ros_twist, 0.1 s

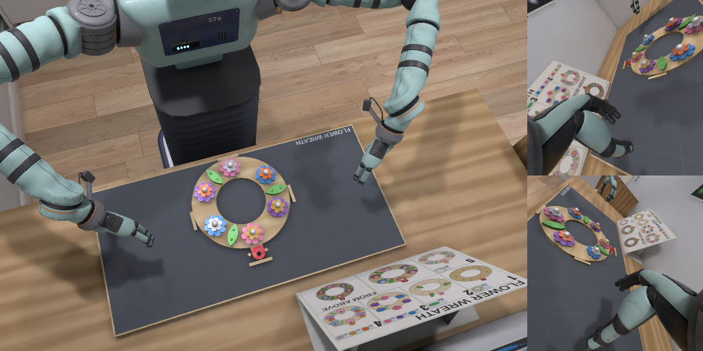R 484 -281 118, 0 0 -100, 57 82 0, 81, tips 13 -10 103, 18 89 104, 3 89 105. L 488 311 117, 0 0 -100, -71 71 0, 40, tips 12 -13 105, 20 -66 105, 5 -66 105. Base. Camera 848 -120 1128, -38 17 -91, 30 95 5

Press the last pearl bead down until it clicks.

finished: true
